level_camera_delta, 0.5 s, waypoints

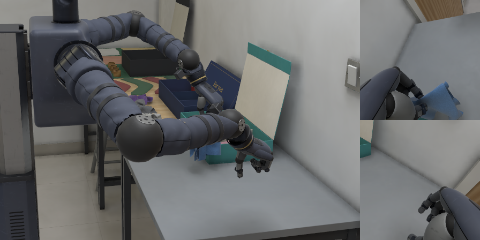R 205 593 1394, -7 95 31, 90 -7 43, 27, tips 15 18 124, 15 76 125, 7 44 74, -10 40 66, -21 39 60. L 104 581 1760, -10 99 5, -89 -11 44, 0, tips 14 -39 123, 17 -53 124, 7 -45 63, -10 -43 56, -22 -42 51. Base. Camera 1556, 1 31 95, 100 -2 0

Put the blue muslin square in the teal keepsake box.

R500500500500500500499t500500500m500500500r500500500l500500500 L451499603502435506500t503489496i501509497m500500500r500500500l500501501 B500500500
